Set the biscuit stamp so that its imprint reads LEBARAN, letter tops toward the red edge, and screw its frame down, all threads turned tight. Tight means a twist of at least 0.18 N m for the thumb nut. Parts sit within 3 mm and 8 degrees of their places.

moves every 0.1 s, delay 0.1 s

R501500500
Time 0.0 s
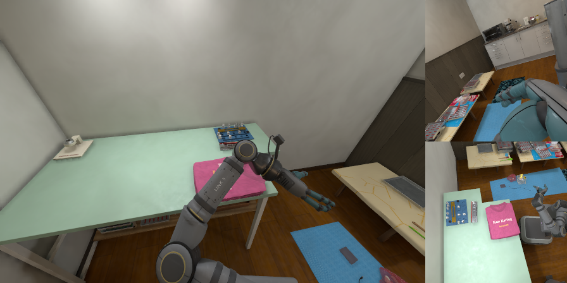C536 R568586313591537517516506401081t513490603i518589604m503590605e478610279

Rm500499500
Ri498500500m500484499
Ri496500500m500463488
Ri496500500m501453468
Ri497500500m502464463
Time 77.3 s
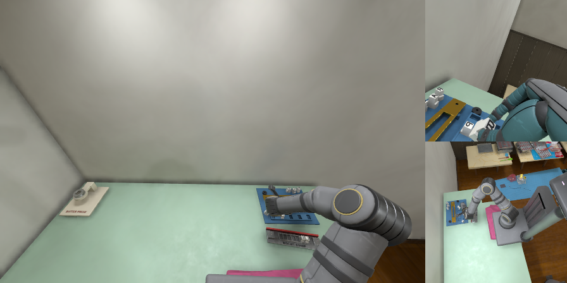C535 R599666354526585546596477486005t513525605i513547606m505537553e576571290

R500501485501519511500
R499501485500519511500
R500501486500519511500
R500501486500520511500e506501495
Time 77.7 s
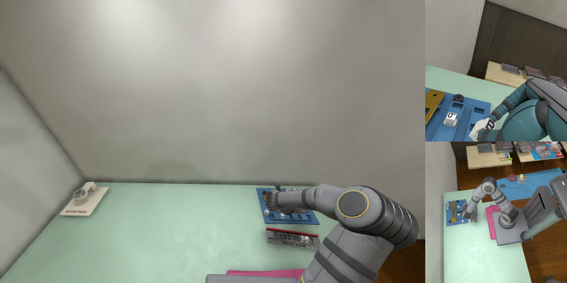C535 R598667347524589540591493459005t513525605i513547606m505537553e576569288

R500502486500520510500e507502495
R499502486499520510500
R499503485499519510500
R500502485499520509500
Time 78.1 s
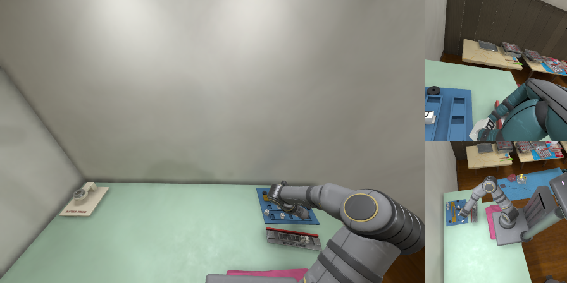C535 R598668342523591534580503440005t513525605i513547606m505537553e578570287

R500502485499520509500
R500502486499520509500
R500503486500520509500
R500503487500520508500
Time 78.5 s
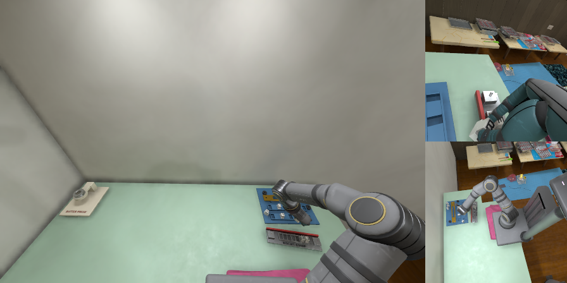C535 R598669335519594527558512419005t513525605i513547606m505537553e581571285

R500503487499521507500
R499503488499521507500
R500503489498521508500e511508496
R500502490497520508500e512510496
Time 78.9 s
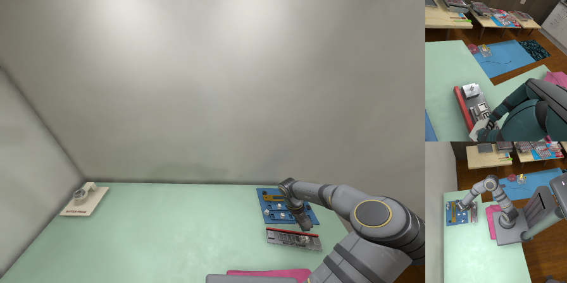C535 R597670330517596522532515407005t513525605i513547606m505537553e584573284

R501502491496519509500
R500503492494519509500
R500503493493519510500e514517502
R501503495492518509500e514520503
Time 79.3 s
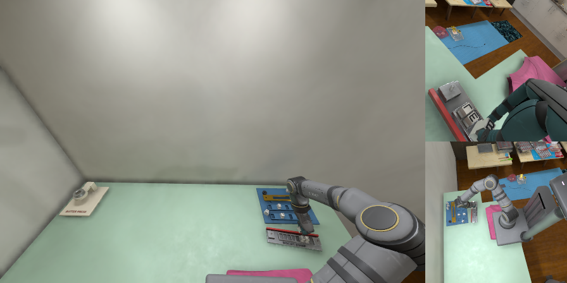C535 R597671327509599511506511401005t513525605i513547606m505537553e588578284

R501504495492518509500
R501507496492515507500
R500511498494510505500
R500511499497505502500
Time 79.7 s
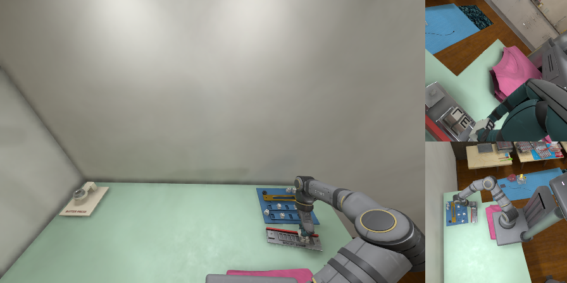C535 R597673325501600502487502401005t513525605i513547606m505537553e591583285

hold
hold
hold
R500500500
R500502499499499501500
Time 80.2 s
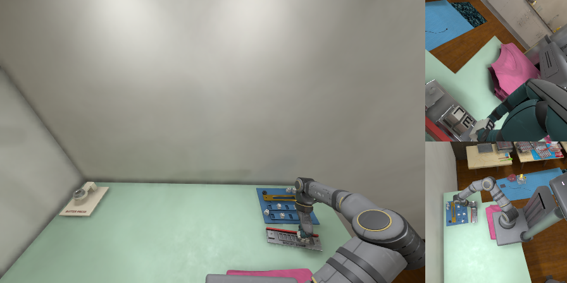C535 R597675325500600500484500401005t513525605i513547606m505537553e592586286

R500504498498499502500
R500505498
R500506499
R500506500
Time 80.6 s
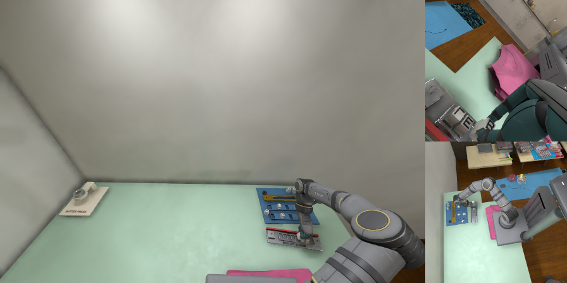C535 R597677324499600498485498401005t513525605i513547606m505537553e593587286

R500506501
R500505501
R500505500
R500505500
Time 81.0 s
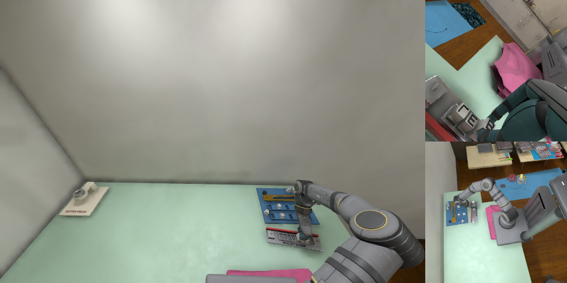C535 R597679324499600498485498401005t513525605i513547606m505537553e593589287

R500506500
R500506500
R500506500
R500505500
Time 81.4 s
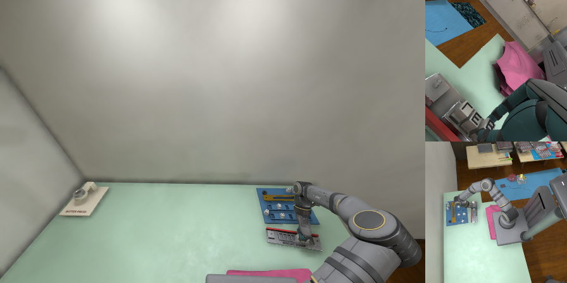C535 R597681324499600498485498401005t513525605i513547606m505537553e593590288

R500504500
R500503500
R500503500
hold
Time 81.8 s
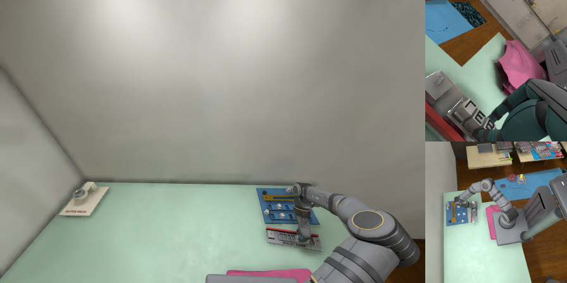C535 R597683324499600498485498401005t513525605i513547606m505537553e594591288

hold
Rt501510497i502490496m500501499
Rt500504499i501496499
Rt500499500i500501500m500499500
Rt500499500m500499501
Rt500498500i499502500
Rt500498500i499502500
Rt500496500i499505500
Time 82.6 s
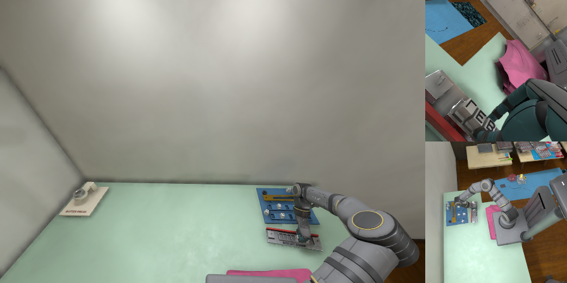C535 R597683324499600498485498401008t513522605i513549606m505537554e594591288

Rt500491500i499512499m500501503
Ri500513499m500500504
Rt500496500m500500503
Rt500501500i500504500m500498504
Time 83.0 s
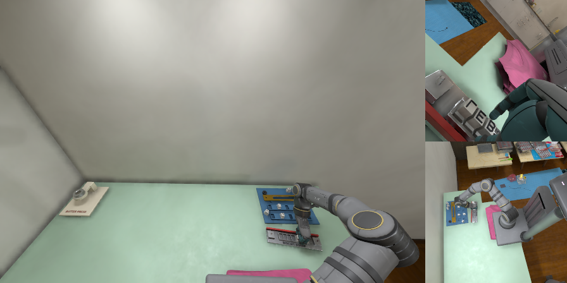C535 R597683324499600498485498401020t513515605i512559605m505537556e594591288

Rt500502500m500500505
hold
hold
R500499501m500500501
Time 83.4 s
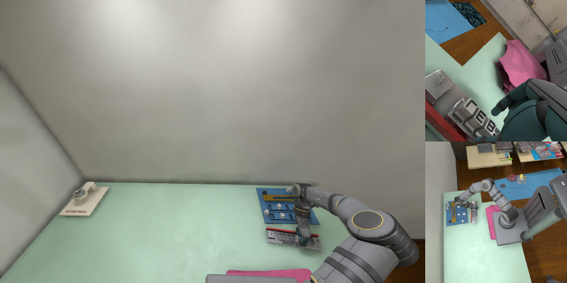C535 R597683324499600498485498401021t513516605i513563605m505537562e594591288

R500493501501499499500
R499484500501497499500
R499482500504492497500
R500485502506487494500
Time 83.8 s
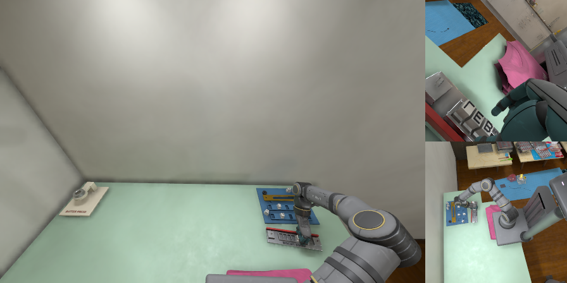C536 R596681322500600500488500401021t513516605i513563605m505537562e592589285

R501490504508484491500
R502491506508482491500
R502492508508482490500
R503493510507482490500
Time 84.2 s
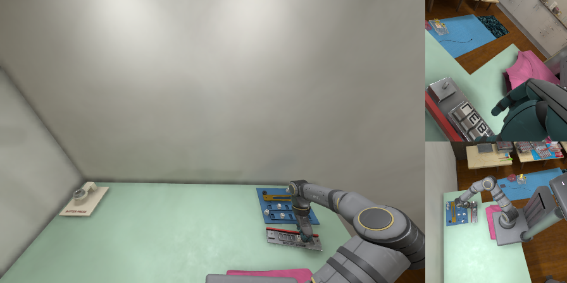C535 R598676326509599510509510401021t513516605i513563605m505537562e589579285

R503494512506481490500
R504495514505481491500
R505495515503481491500e494494502
R505496516502480491500e495496503
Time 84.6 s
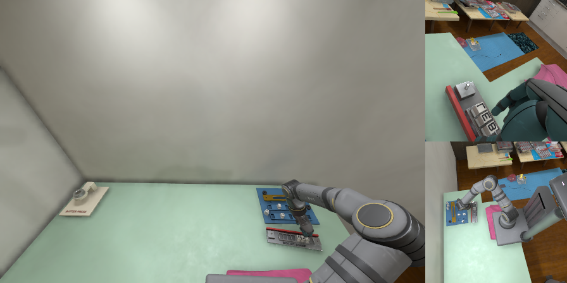C535 R599674330517596520531514406021t513516605i513563605m505537562e586576285

R506496516502480490500
R506496516502480490500
R506496516502481490500
R506497516501481490500
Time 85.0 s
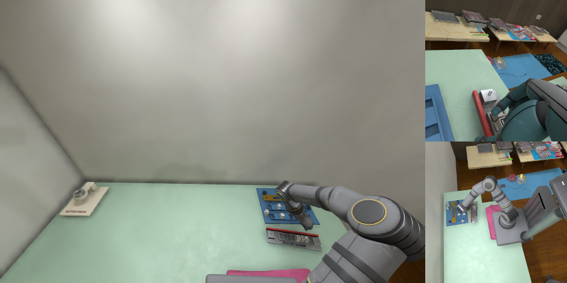C535 R602672336523593528556511418021t513516605i513563605m505537562e583574286

R505497517501481489500
R506497517501481489500
R506497517501481488500
R506498516500482488500
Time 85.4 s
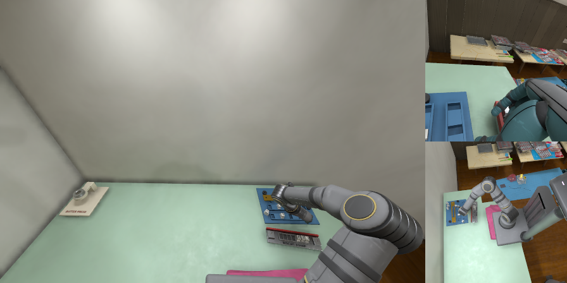C535 R604671344528589536578501437021t513516605i513563605m505537562e580573289

R505498517500482488500
R506498517499482489500e500504506
R507498517498481489500e501505505
R507499518496481489500
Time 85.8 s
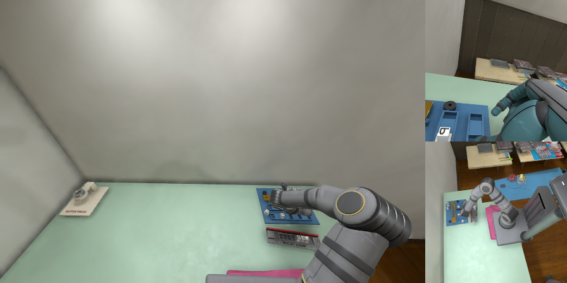C535 R607670350531585542590488457021t513516605i513563605m505537562e580575291

R506500518495481490500
R506500518495481490500
R507500518495481490500
R507500518495482489500
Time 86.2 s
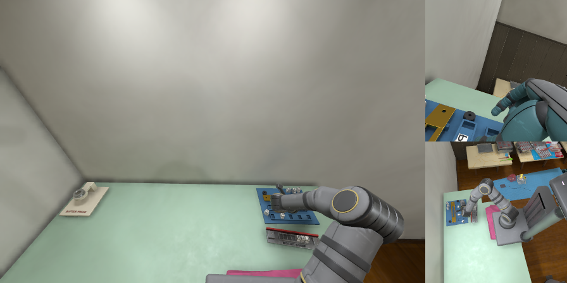C535 R609670357532584545595474482021t513516605i513563605m505537562e579576294

R507500518495482489500
R506501518495482489500
R507502518495481490500
R507502518495481490500
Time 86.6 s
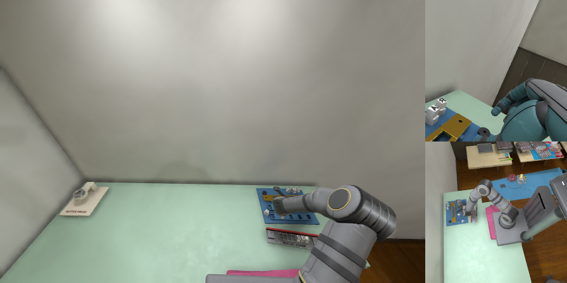C535 R611670363533582546592462504021t513516605i513563605m505537562e579578295

R507502518495482489500
R506503518495482489500e506509502
R507503518495482489500
R508503517495482489500
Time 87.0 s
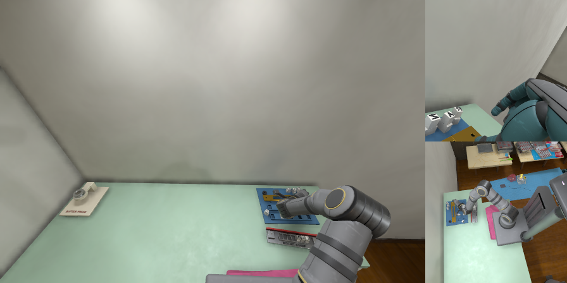C535 R614672371532581549580449531021t513516605i513563605m505537562e581581297

R507503518494482490500
R506503518493482490500
R506503517491482492500
R507503516489482494500
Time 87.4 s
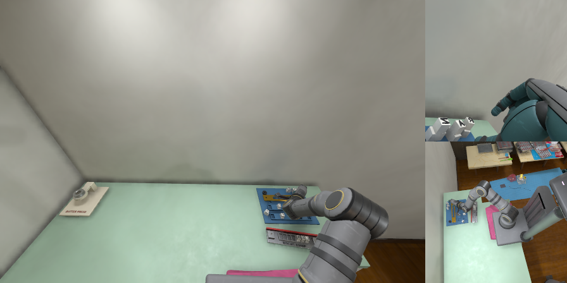C535 R616673377532581549566444550021t513516605i513563605m505537562e582583298

R506502515487483496500
R506501514486484498500
R505501514486484499500
R505502513485484500500
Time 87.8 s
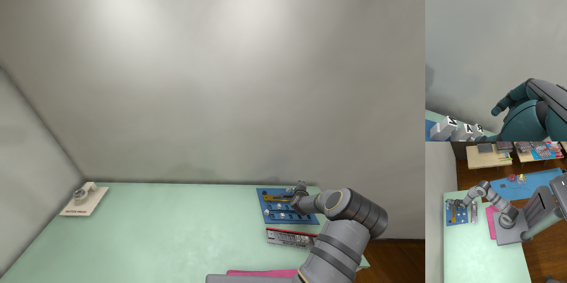C535 R619674383526587541547451574021t513516605i513563605m505537562e582584297

R504503511485483500500
R504502510486483501500
R503503509487483502500
R504504508487483502500
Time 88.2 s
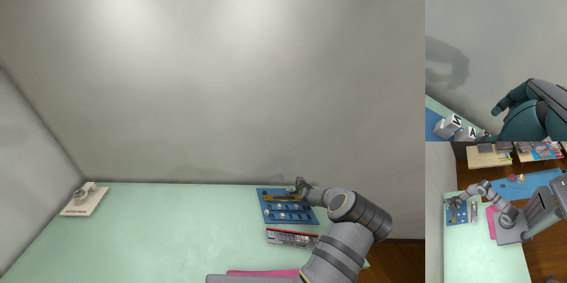C536 R619677385517594529528467590021t513516605i513563605m505537562e587589293

R503505507487483502500
R503504505487483503500
R502504503488482504500
R502505501488482504500
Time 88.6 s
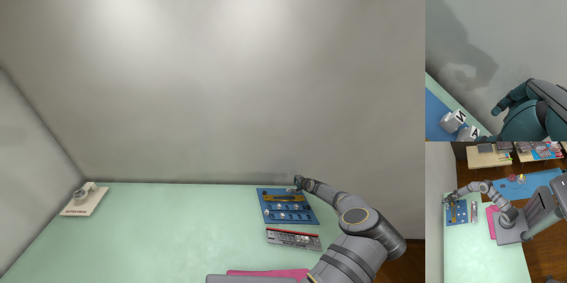C535 R621677389511598517511482598021t513516605i513563605m505537562e594596291

R501505501488482505500
R500505501489482506500
R499503501492487505500
hold
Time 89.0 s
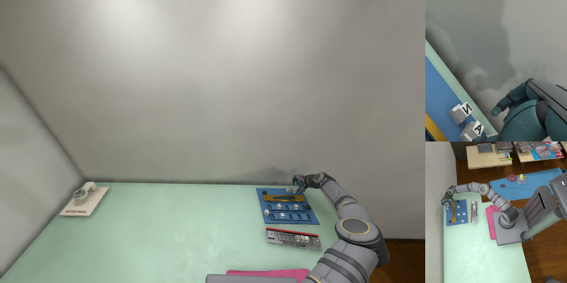C535 R621679389501600502486498599021t513516605i513563605m505537562e595612295

hold
hold
R500500500
R500502500t500505500i500495500
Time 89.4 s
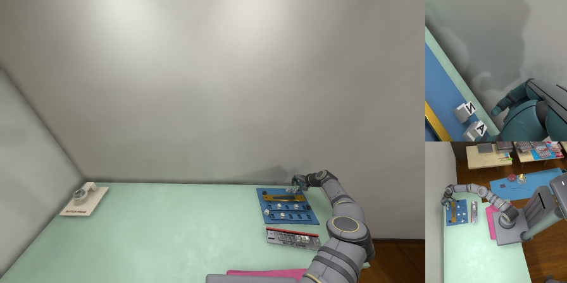C535 R621679389500600500483500599021t513516605i513563605m505537562e594613296

R500507499500502500500
R499511499500504500500t499505500i500494500
R499512499500505500500t499505500i500494500
R499509499500504500500t500505500i500494500
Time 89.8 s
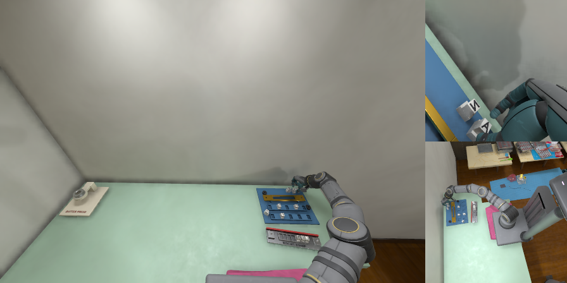C535 R621682388500600500486500599013t513521605i513557606m505537562e594613296

Rt500505500i500494500
R500501500t500505500i501494500
Rt500505500i501494500
Rt500502499i500497499
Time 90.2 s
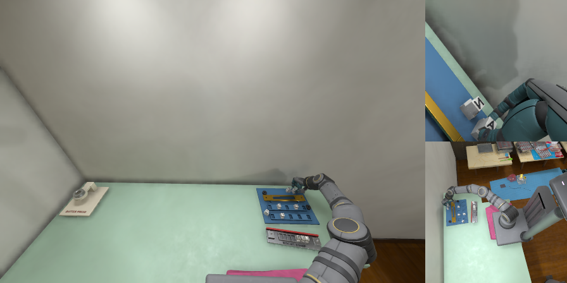C535 R621684388500600500488500599005t513526605i513551606m505537562e595613295

Rt501506498i501494498m500500499
R500496500t501510496i502490496m500500497
R500486500t501512496i502489496
R499475498502501498500m500500497
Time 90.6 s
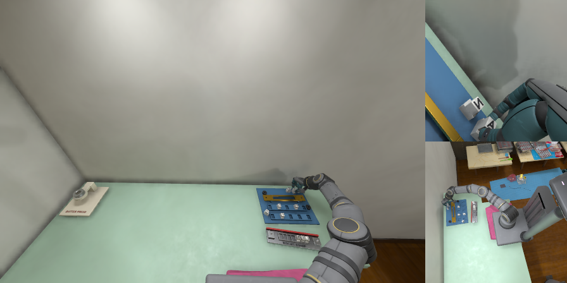C536 R620684387500600500488500599004t513527604i514550605m506537560e594614293

R495466490507503496500m500500497
R490465478512504493500
R483471462516505491500m500500497
R478480451517505491500
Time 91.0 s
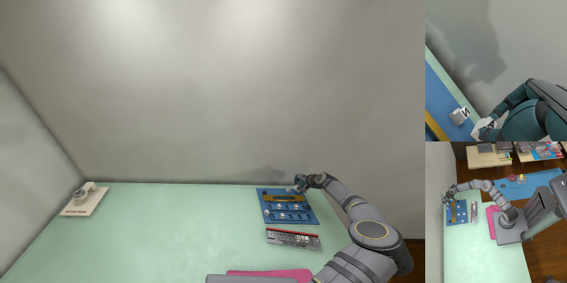C536 R618672380509599513492488599003t513527604i513550605m506537557e598596280

R473488444517505491500
R472493443515505493500m500500498
R473497443510505496500
R474500445504505499500e483472470
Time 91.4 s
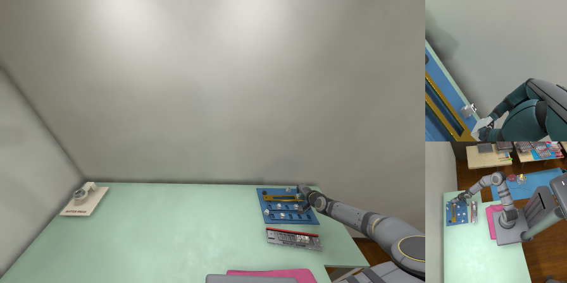C535 R610666364520593530497470595003t513527604i513550605m506537555e594579269

R475503446497505504500m500501498
R475506448490505508500
R476508449486505511500
R477510452483505512500
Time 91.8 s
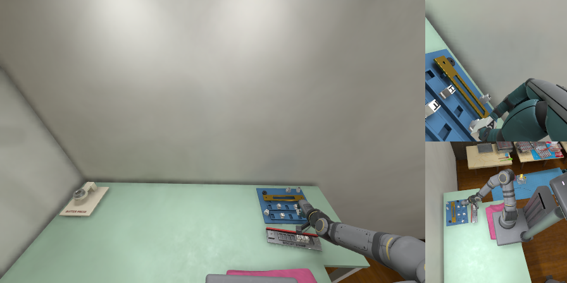C535 R600668341515596522507477597004t513527604i513550605m506538553e585567257

R480512458483506513500
R484514467484505512500
R490517480489503509500
R495516490493501505500
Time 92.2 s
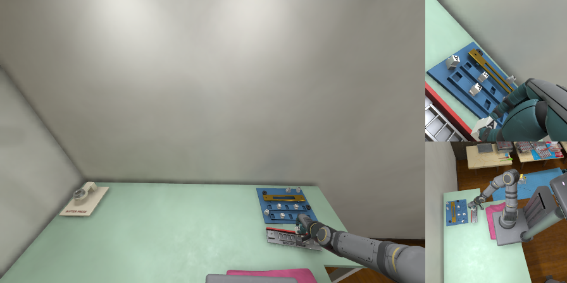C535 R594673327502600503515497599004t513527604i513550605m506538553e581563254

R498510497
hold
hold
hold
hold
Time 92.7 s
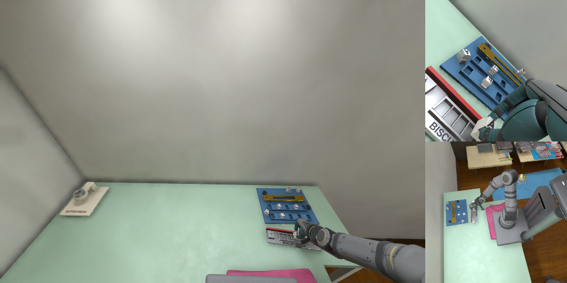C535 R593675326500600500515500599004t513527604i513550605m506538553e582564256

hold
R500500502
Rt502511497
hold
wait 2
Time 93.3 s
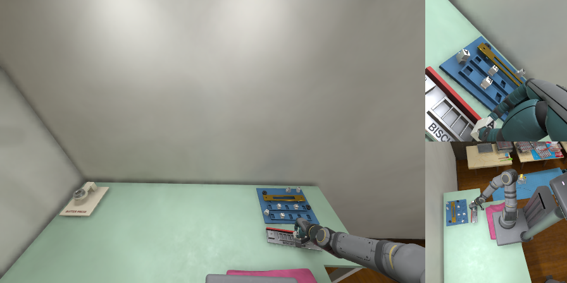C535 R593675326500600500515500599004t513527604i513550605m506538553e582564256

R500502501501501500500
R500504501503502499500
R500505501
R500505501
